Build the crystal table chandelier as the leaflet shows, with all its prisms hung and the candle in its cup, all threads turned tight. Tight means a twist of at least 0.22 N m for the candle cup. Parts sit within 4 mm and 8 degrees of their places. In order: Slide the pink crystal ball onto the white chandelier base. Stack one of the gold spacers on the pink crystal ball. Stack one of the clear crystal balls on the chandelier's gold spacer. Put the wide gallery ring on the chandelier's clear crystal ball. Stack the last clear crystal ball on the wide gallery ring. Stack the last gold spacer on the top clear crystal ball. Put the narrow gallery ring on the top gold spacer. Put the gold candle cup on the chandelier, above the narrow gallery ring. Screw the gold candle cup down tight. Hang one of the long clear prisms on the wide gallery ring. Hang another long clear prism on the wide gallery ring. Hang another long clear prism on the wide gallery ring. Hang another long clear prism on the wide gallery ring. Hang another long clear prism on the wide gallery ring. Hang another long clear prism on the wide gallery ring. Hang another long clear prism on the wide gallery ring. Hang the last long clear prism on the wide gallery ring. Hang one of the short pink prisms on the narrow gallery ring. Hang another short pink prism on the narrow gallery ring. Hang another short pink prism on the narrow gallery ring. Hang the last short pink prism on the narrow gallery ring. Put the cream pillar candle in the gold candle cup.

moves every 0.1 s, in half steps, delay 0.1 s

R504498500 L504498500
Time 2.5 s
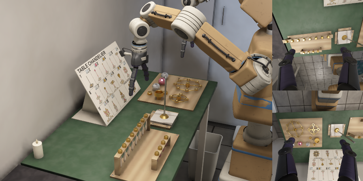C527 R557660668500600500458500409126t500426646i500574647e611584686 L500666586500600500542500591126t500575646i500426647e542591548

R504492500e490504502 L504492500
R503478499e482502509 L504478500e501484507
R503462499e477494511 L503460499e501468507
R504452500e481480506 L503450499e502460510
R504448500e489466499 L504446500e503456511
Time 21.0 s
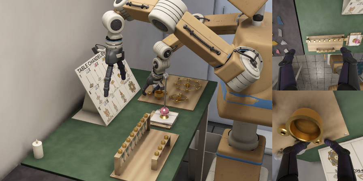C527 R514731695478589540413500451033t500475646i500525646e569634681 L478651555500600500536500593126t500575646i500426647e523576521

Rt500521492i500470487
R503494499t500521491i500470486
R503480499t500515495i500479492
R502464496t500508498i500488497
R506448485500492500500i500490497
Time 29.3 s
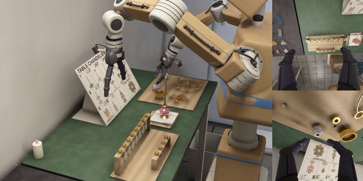C527 R523718709455589493515500401055t500464646i500535647e602624712 L478651556500600500536500593126t500575646i500426647e523576521

R502508496
R500522496
R498534495
R498540495
R500536496
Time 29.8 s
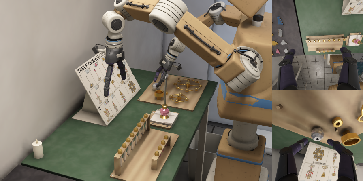C527 R523724709455589493515500401055t500464646i500535647e601627711 L478651556500600500536500593126t500575646i500426647e523576521

R502524496
R502512496
hold
hold
Rt500506500i500494500
Rt500502500i500497500
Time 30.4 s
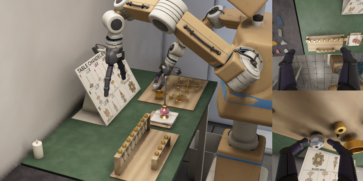C527 R523729708455589493515500401055t500464646i500535647e599631710 L478651556500600500536500593126t500575646i500426647e523576521

Rt500510498i500485497
Rt500505500i500495500
Ri500496500
Rt500504500i500492499
Rt500514496i500478493
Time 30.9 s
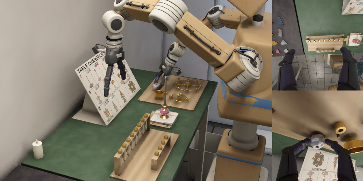C527 R523729708455589493515500401040t500471646i500528647e599631710 L478651556500600500536500593126t500575646i500426647e523576521

Rt500522492i500467486
R503494499t500523492i500467486
R501478498t500524492i500467486
R501458494t500523492
R504438475i500468487
R507426456t500522492
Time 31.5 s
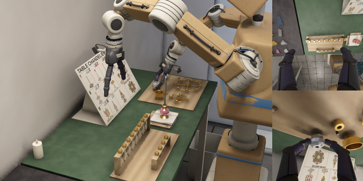C527 R523723708455589493515500401037t500472645i500526646e601627712 L478651556500600500536500593126t500575646i500426647e523576521

R508420437t500521493i500469488e506452505
R508418423e498452499
R509418417e494452495
R509420417e487458491
R511422416e482456486
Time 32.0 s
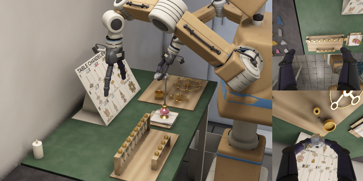C527 R525703690455589494515501401037t500472645i500526646e603615712 L478652556500600500536500593126t500575646i500426647e523577521

R507416416e475452483
R510420415e471454478
R508418414e467448472
R510424415e463446463
R510426411e460440455
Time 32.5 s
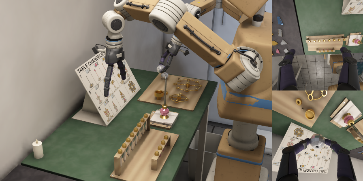C527 R527684670454589493515500401037t500472645i500526646e598604708 L478651556500600500536500593126t500575646i500426647e523576521

R510438402
R511452395
R513470396t500520493i500470488
R512482403
R511492422
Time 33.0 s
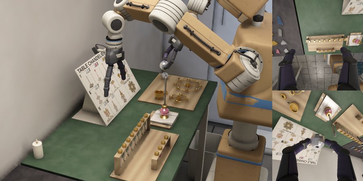C527 R530670642455589494515501401037t500472645i500526646e583588689 L478651555500600500536500593126t500575646i500426647e523576521

R509496448
R506496476
R504496493
hold
hold
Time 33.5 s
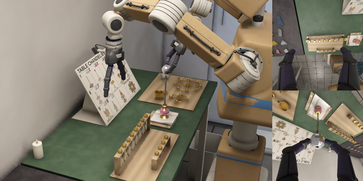C527 R531669633455589493515500401037t500472645i500526646e579587684 L478651555500600500536500593126t500575646i500426647e523576521

hold
hold
R504498502
hold
hold
hold
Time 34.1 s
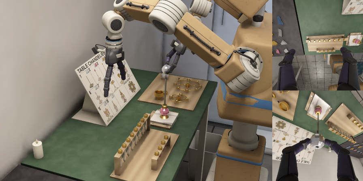C527 R531669633455589493515500401037t500472645i500526646e580587684 L478651555500600500536500593126t500575646i500426647e523576521

R500506500
R498514499
R498516499
R503516499
R505528498e489518499
R503544499e483528498
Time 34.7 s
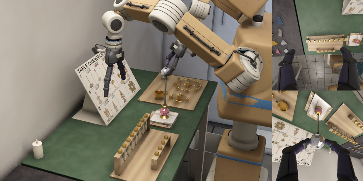C527 R530674633455589493515500401037t500472645i500526646e577591684 L478651555500600500536500593126t500575646i500426647e523576521

R503556499e479540501
R503564499e477552502
R502566501e480552503
R504568502
R504566500
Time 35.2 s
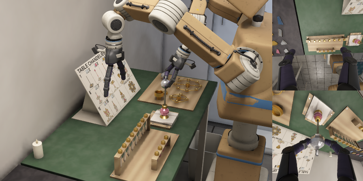C527 R530689633455589493515500401037t500472645i500526646e572600683 L478651555500600500536500593126t500575646i500426647e523576521

R504568500
R503562499
R503550499
R504536500
R504524500t500516495i500476492
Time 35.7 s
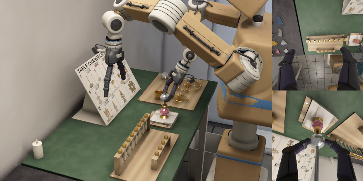C527 R530708633455589493515500401037t500472645i500526646e569616683 L478651555500600500536500593126t500575646i500426647e523576521

Rt500506499i500492498
R503500499t500499500i500501500
R503498499t500497500i500503500
Rt500495500i500504500
Rt500492500i500508500
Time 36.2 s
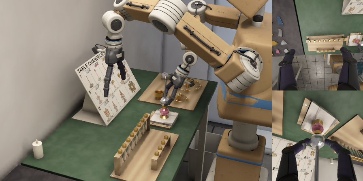C527 R530710633455589493515500401041t500470646i500528646e569618683 L478651555500600500536500593126t500575646i500426647e523576521

Rt500495500
hold
Ri500502500
hold
hold
R515486501
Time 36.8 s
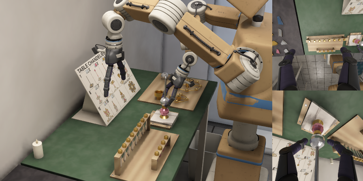C527 R530710633455589493515500401055t500464646i500535646e569618683 L478651555500600500536500593126t500575646i500426647e523576521

R530474507
R548464520500496500500e520466526
R557464538500494500500t500506500i500494500
R554484566500492500500t500502500i500497500
R546504591500488500500t500510499i500486498
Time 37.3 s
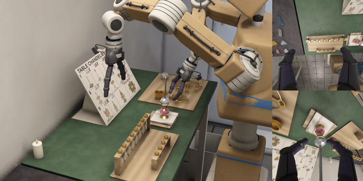C527 R540703639455589492518500402050t500467646i500533646e573612689 L478651555500600500536500593126t500575646i500426647e523576521

R543516605500484500500t500504500i500495500
R538518605500484500500t500504501i500496501
R538516605500484500500t500502500i500497500
R538516605500482500500t500512497i500482495e633514548
R538518605500482500500t500504499i500494499e621512528 Le498506508
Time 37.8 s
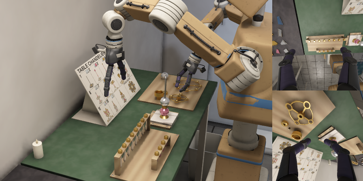C527 R552709670457589484533499406029t500476645i500521645e615620716 L478651556500600500536500593126t500575646i500426647e523576521

R535518603502484501500t500510497i500486496e605520513
R538518607502484501500t500495502i500509503
R538518607503484499500
R537516604503484499500
R536516601500484500500
